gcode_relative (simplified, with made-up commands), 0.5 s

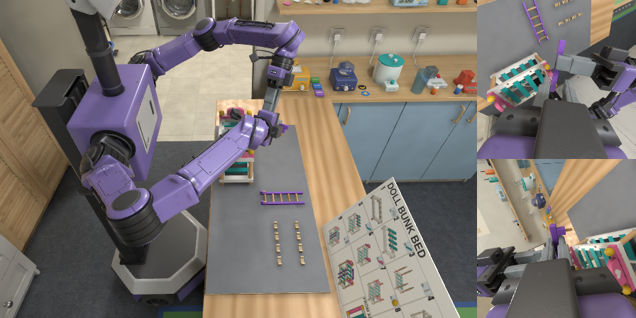R 550 -70 312, 43 75 -51, -25 -44 -86, 11. L 531 -29 347, -25 -44 -86, -43 -75 50, 28. Base. Camera 433 -801 926, 0 69 -72, 100 -1 -1

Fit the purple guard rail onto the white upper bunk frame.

T1 G91 G1 X0.0 Y0.0 Z0.0 A0.0 B0.0 C0.0 S0.0
T2 G91 G1 X-0.6 Y-1.3 Z-2.7 A0.0 B0.0 C-0.3 S28.0
